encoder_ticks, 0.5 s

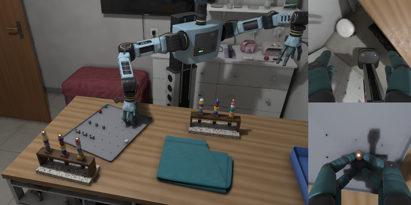R joints 104 116 -113 93 -97 80 31, 248 -630 869, 0 -1 -100, -62 78 0, 13, tips 18 -15 131, 19 14 131, -19 12 130, -19 -12 130. L joints 113 27 -96 62 -74 104 -54, 562 184 1139, 0 0 -100, 0 -100 0, 112, tips 19 66 131, 19 -66 131, -19 -66 131, -19 66 131. Torso joints 692. Base. Camera 1245 -1132 1657, -72 47 -52, 55 84 0
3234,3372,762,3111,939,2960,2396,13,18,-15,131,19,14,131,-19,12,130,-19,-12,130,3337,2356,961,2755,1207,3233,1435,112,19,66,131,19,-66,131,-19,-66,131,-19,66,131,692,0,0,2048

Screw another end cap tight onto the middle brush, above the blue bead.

3243,3374,807,3138,938,3018,2354,3,18,-12,130,19,13,131,-19,13,131,-19,-13,131,3337,2356,961,2754,1207,3234,1434,112,19,66,131,19,-66,131,-19,-66,131,-19,66,131,691,0,0,2048
